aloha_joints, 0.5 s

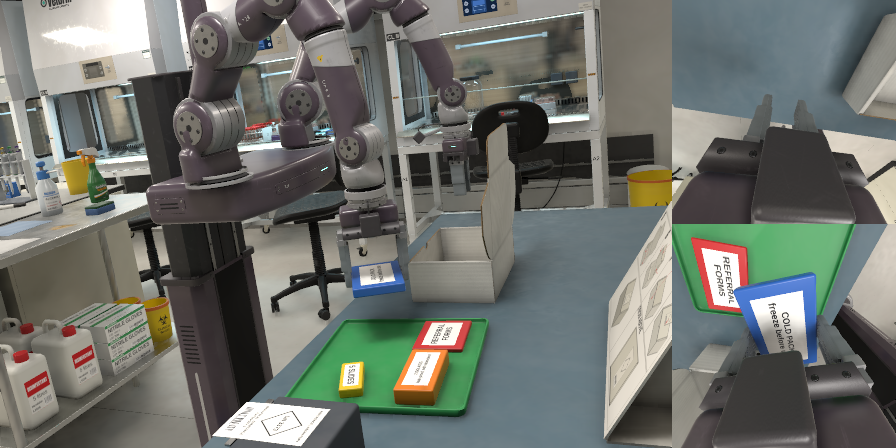R joints 7 27 30 111 -1 12 59, 371 -228 106, 0 0 -100, -91 -42 0, 85. L joints 19 27 24 108 0 20 -18, 390 300 135, 0 0 -100, 1 -100 0, 34. Torso joints 814. Base. Camera 802 -1218 461, -43 87 -23, 90 41 -14
[0.325, 0.476, 0.421, 1.888, -0.007, 0.349, -0.306, 0.36, 0.124, 0.466, 0.523, 1.944, -0.019, 0.211, 1.038, 0.90, 0.814, 0.000, 0.000, 0.000]

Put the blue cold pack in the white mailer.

[0.326, 0.476, 0.421, 1.888, -0.001, 0.349, -0.314, 0.36, -0.263, 0.519, 0.444, 1.813, 0.002, 0.370, 0.894, 0.85, 0.814, 0.000, 0.000, 0.000]
